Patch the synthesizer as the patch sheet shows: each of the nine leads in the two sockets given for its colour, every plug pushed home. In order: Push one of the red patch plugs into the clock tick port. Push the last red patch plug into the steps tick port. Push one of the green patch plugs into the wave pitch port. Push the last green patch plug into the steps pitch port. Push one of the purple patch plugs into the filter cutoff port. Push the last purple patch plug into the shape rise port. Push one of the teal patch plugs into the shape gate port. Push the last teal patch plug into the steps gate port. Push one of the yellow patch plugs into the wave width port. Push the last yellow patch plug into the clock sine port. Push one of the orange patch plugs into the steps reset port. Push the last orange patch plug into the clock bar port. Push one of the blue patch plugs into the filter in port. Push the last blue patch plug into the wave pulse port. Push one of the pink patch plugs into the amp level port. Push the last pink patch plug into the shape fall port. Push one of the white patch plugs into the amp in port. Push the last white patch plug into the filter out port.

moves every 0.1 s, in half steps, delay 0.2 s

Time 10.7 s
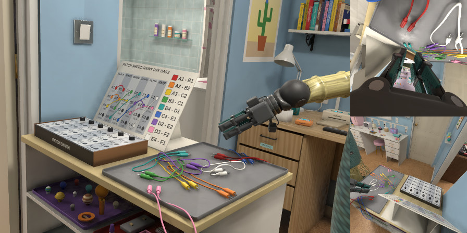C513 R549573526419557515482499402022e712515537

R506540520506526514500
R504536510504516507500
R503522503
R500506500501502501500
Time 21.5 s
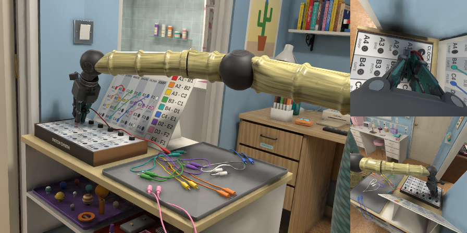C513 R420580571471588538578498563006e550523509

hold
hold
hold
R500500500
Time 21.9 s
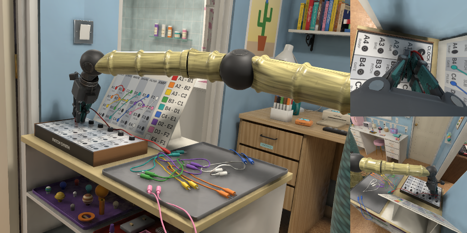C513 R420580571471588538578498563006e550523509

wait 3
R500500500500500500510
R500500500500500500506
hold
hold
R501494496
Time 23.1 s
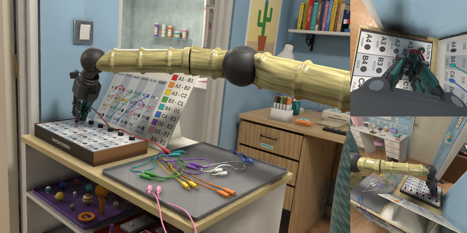C513 R422577569471588538578498563012e552520511

R602426432481484485500
R624466433471476472500
R635504442463468461500
R639526443457462452500
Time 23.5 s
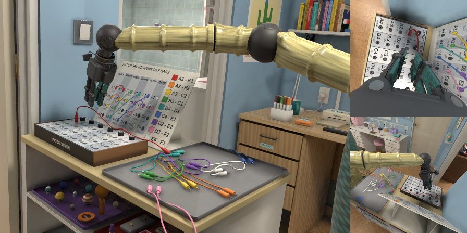C513 R440561556475593529573498569022e570503524

R637536446458460445500
R635538447461460442500
R634542446467460442500
R631544446472464445500
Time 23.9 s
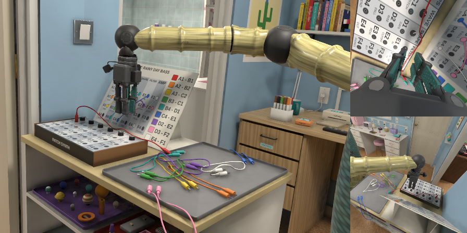C513 R469566544505600499550498586022e585503534

R613546451482472455500
R590544459488480466500
R560538472491488480500
R534528485496496490500
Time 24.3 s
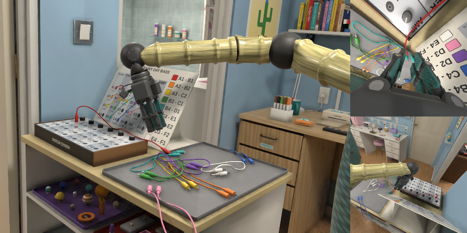C513 R495576534540591489528499596022e590508538

R513514496
R503504497
hold
hold
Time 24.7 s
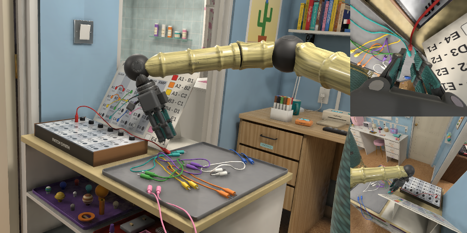C513 R501581531546588488525500597022e593510540

hold
R501502499500500500496
R503510494
R504520493500502497500
R501524496
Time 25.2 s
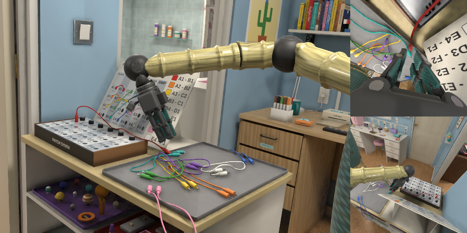C513 R501581531546588488525500597018e593510540

R499522499
R501518499
R501514499
R500508500
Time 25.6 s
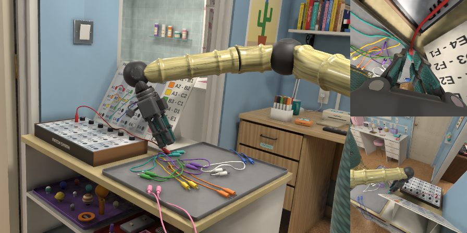C513 R502586530547587488526500597018e592513540

R499504499
R499502499500500500482
hold
hold
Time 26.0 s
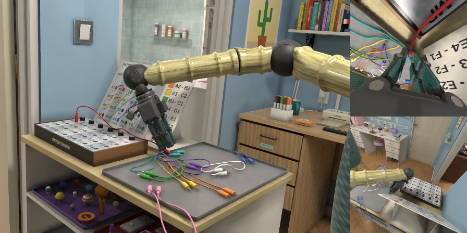C513 R502588530547587488526500597018e592514540

hold
hold
hold
hold
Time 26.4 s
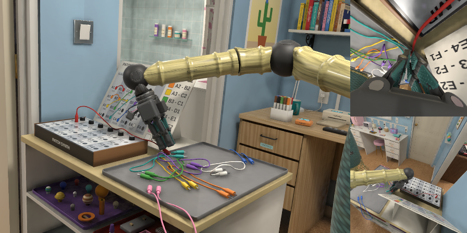C513 R502588530547587488526500597006e592514540

hold
R500468500500500503500
R499430501503500508500
R493384504506500520500
R480362509507498530500
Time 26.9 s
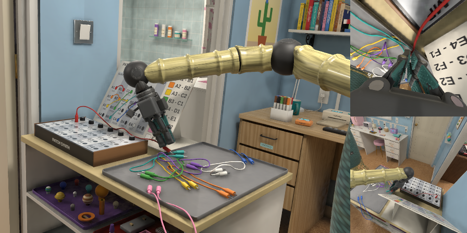C513 R501583530546588488526500597006e593513540

R451370525510498541500
R423406539512500548500
R390450555513500552500
R371486567515498556500
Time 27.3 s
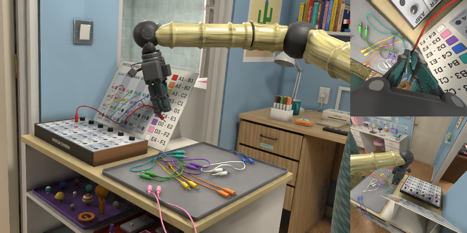C513 R494557534523597494525500597006e600499541

R361510568516498558500
R357516570515500559500
R358516568513500555500
R361516568513500549500
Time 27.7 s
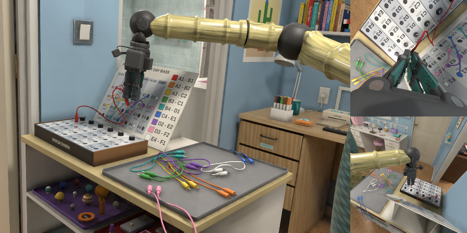C513 R466554548484599504524500597006e597500540

R380522559512500539500
R406526545510500530500
R441524529507500518500
R469520515504500510500
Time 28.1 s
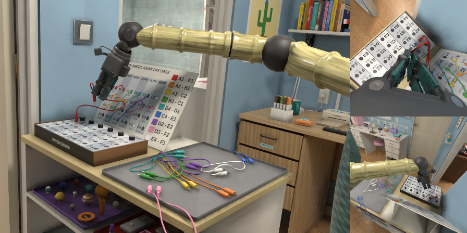C513 R439557561454588510523501597006e585510536

hold
R497508500500500503500
hold
hold
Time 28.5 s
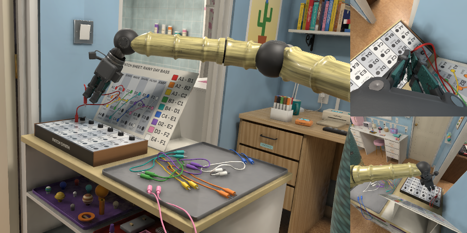C513 R433560564449585512523500597006e580515534

hold
hold
R496502496500524500500
R493504493500548500500
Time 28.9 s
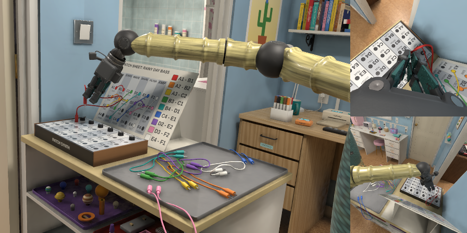C513 R433560564448585512523500597006e581515534

R489506489501562499500
R487508487501570499500
R487510487503574500500
R489510489503576500500
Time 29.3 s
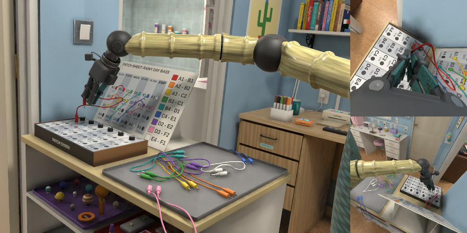C513 R431562563456585529556501583006e577510531

R490508487501574499500
R490514487501568499500
R494530492501544499500
R497546497501520499500
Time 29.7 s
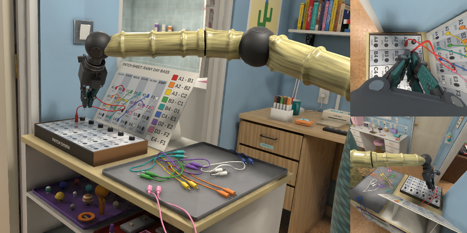C513 R429564561477585548591500542006e563506519

R500550500e490536499
R500544500e499528504
R500528497
hold
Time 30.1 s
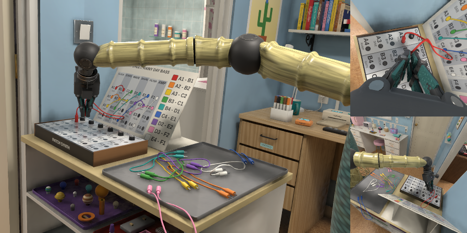C513 R428573560485584552596500528006e555512513

hold
hold
hold
hold
R501498501
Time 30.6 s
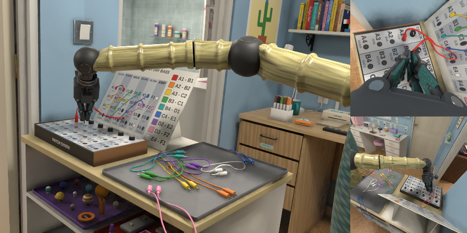C513 R428575560485584552596500528006e555513513

hold
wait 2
R501502499
R504506499
R504508499
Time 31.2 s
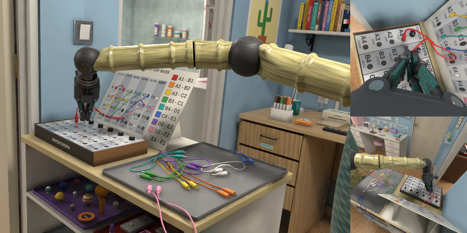C513 R429575560485584552596500528006e555513514

R503510500
R500512500
R500512500
R499512499
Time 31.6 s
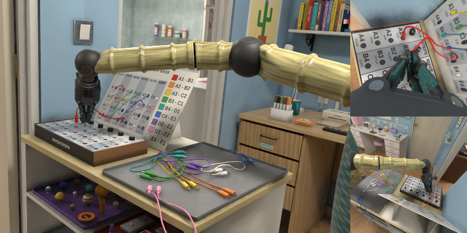C513 R429577560485584552596500529006e556514514

R500514500
R500518500
R500518500
R500518500
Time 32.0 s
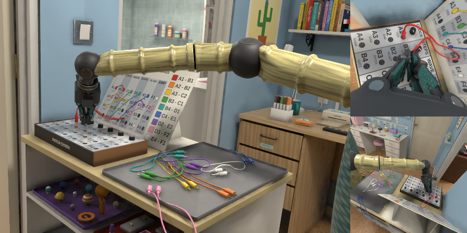C513 R429579560485584552596500529006e556515514

R500522500499500499500
R500526500
R500530500
R500526500
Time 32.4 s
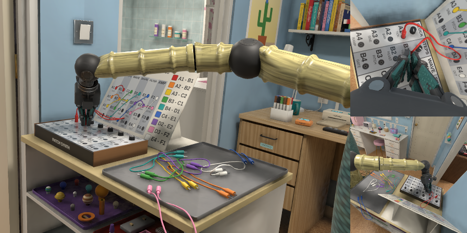C513 R429581560484583553596500528006e556516514

R500532500
R500536500
R500542500
R499504501496500499500
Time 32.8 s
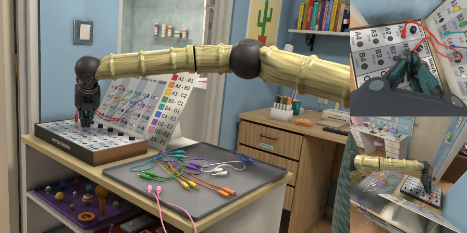C513 R429581560484582554596500528005e556516514

R499504501494500497500
hold
hold
hold
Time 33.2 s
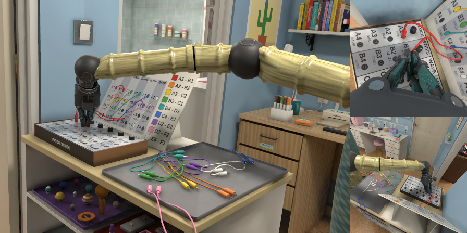C513 R429581560484583553596500528006e556515514

hold
R500500500500500500500
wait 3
R500500500500500500510
R500500500500500500506
hold
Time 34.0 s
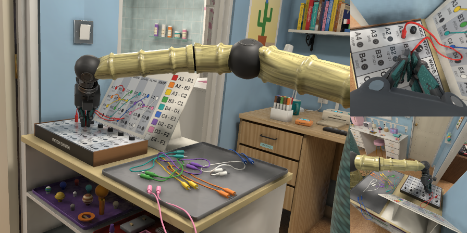C513 R429581560484583553596500528006e556515514

hold
R500494494499500499500
R505476480497500497500
R510454467
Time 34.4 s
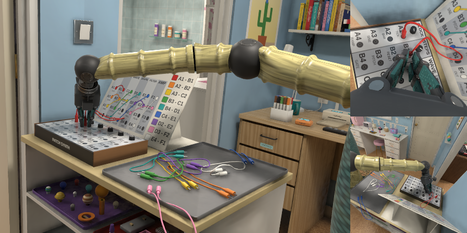C513 R429581560484583553596500528012e556515514

R514432457
R515420450
R518418450
R521420453
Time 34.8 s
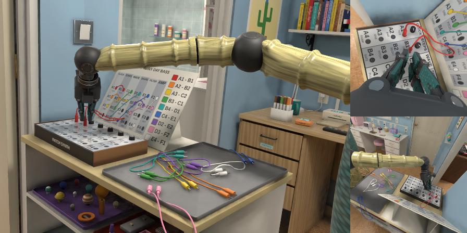C513 R431572554485584553596499529012e558509515

R525430463
R522448474
R513474487
hold
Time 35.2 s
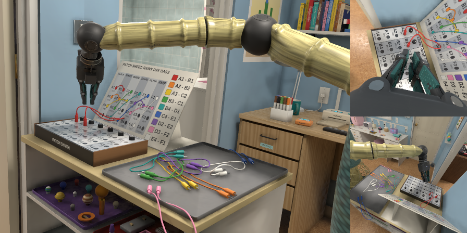C513 R435555544485584553596499529012e563496516

hold
hold
R515496481493510499510
R529496459484524496500
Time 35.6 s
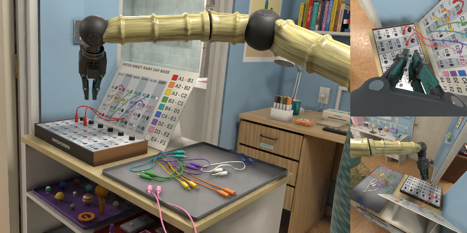C513 R437552543485584552596499528012e565494517

R540502442473540496500
R546514430463552498500
R546520433459558499500
R542522443459558502500
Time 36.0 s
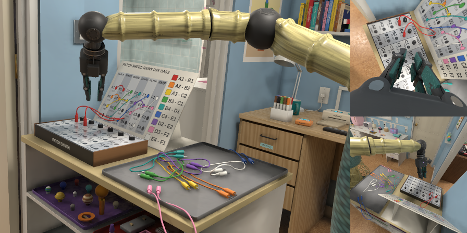C513 R442552535494589545599500513022e565493516

R539520449459560508500
R538520453459564513500
R539518457459566519500
R541520458461566523500e583540570
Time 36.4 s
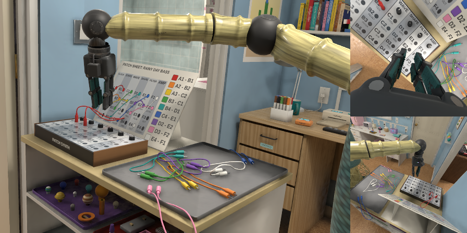C513 R451557522505598517595501470022e568498521

R545518460462566530500e606542578
R548520460465568533500e621540576
R550518460469568537500
R552522458476564538500
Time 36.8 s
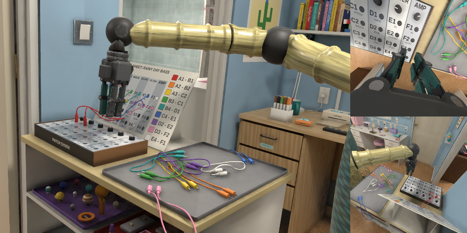C513 R460561513488599491570502429022e585505535

R549520461483558537500
R546518461488552536500
R545518460490548533500e572518523
R546520458495546531500e558554523
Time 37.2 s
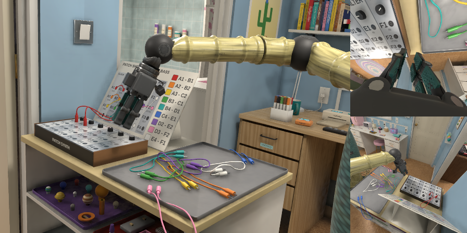C513 R471566504453587490524502403022e614508548

R546524458498544531500e543562519
R546526456502544533500e524554512
R550530448506546531500e501556507
R552536444507546530500e473556499
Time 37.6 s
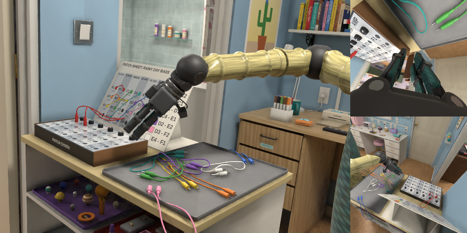C513 R480570497434575504494501400022e623517551

R549546447509542528500e455556492
R542552454509536523500
R528548469506522511500
R511528486504510504500
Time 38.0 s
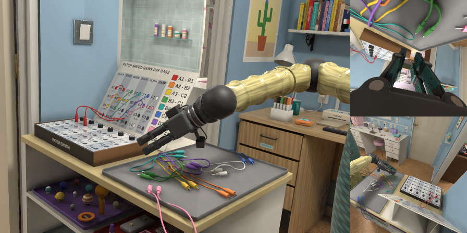C513 R491577486425558530463500407022e619528552

R503516494
hold
R500502500
hold
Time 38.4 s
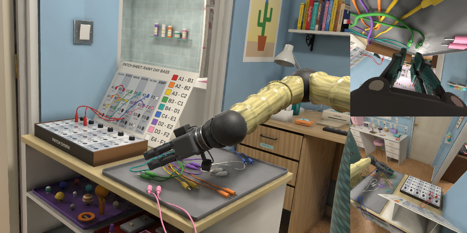C513 R495584481425553540453500412022e613535550

hold
R503512508500500500492
R507522515
R506526511
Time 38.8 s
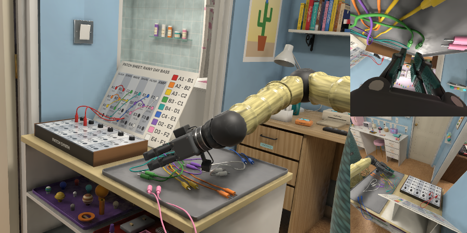C513 R495585481425553540453500412022e613535550

R503520503
R500516497
R500514497
R500512500
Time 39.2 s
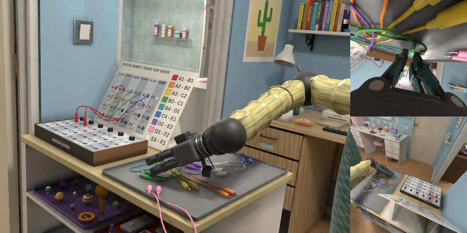C513 R496590483425553540453500412014e616538551

hold
R500504500
R500504500500500500486
hold
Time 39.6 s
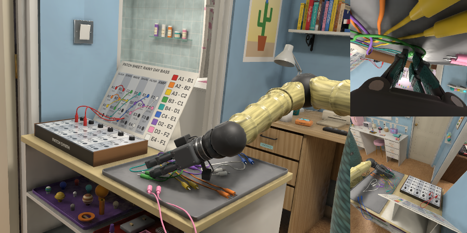C513 R496591483425553540453500412014e615540551

hold
hold
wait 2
R494474503499496496500
R490446510496490490500
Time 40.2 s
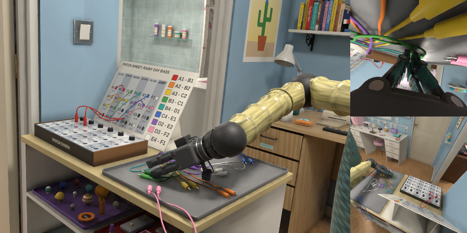C513 R496591483425552540453500412006e616540551

R478422523491478480500
R465416536488466472500
R455432546488460466500e542402502
R451452550490458465500e521420496
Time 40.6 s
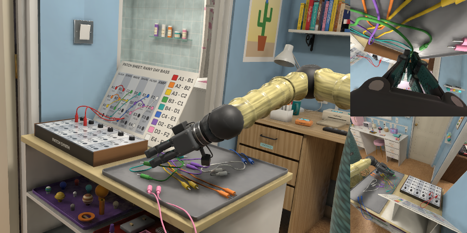C513 R494582486426559533460501408006e619529552

R451470550491458466500e494440489
R448478550495458465500e472454486
R450488549498458465500
R447494549502454463500
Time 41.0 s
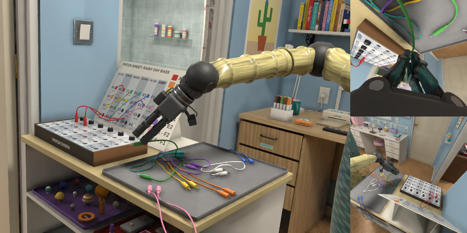C513 R484572496438578507490501401005e623511550

R447496549507450459500
R445498547512448456500
R444500546518446456500
R445500545525444457500
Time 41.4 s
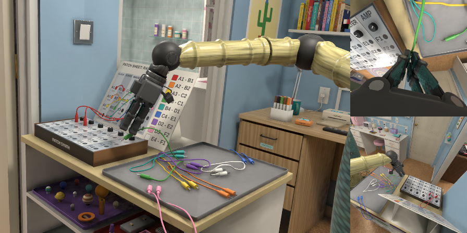C513 R473570507463593491524500403005e609508546

R450502546528444460500
R452500549533446463500
R454500550538446467500
R454502553539446471500
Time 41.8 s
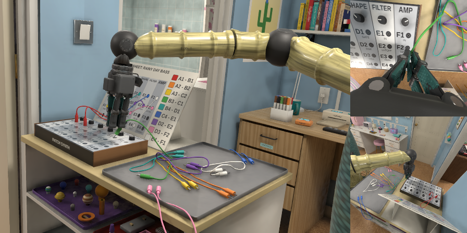C513 R461570518497600496561499421005e582505533

R453502560542448474500
R447502571544450478500
R440504581544450484500
R440510581534462491500
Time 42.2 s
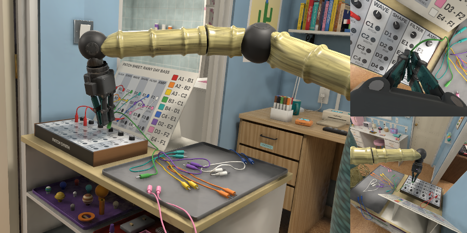C513 R450570531516594529589499454005e558504513

R446518573523476497500
R460522553513488498500
R476520530
R489514511
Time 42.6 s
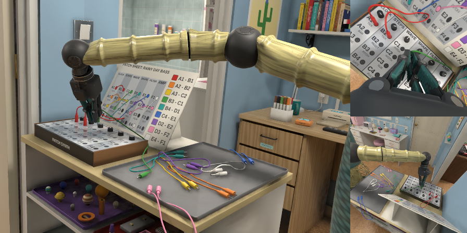C513 R439572546514586548597499475005e550508505

hold
hold
R500500500501500501500
hold
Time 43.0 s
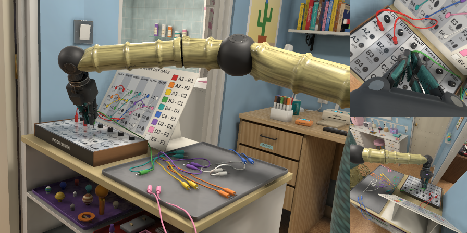C513 R436576550513585551597499477005e546513502

hold
hold
R503500500
R504502501
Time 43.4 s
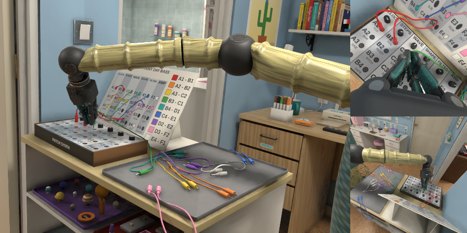C513 R436576550512585552597500477005e547512503

R503506503
R501510501
R500510500
R500510500
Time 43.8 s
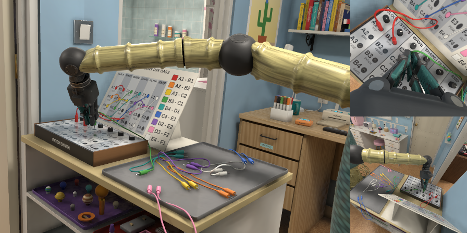C513 R436577550512585552597500477005e547512503

R500512500
R500514500
R500516500
R500518500
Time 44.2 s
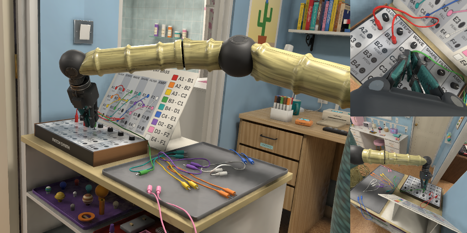C513 R436578550512584552597500477005e547513503

R500518500
R500522500
R501526501
R501528501
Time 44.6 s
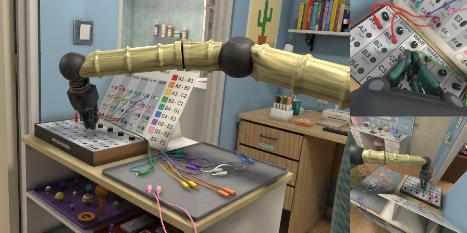C513 R436579550512584553597501477005e547514503

R501526501
R500532500
R500536500
R497504503499500499500
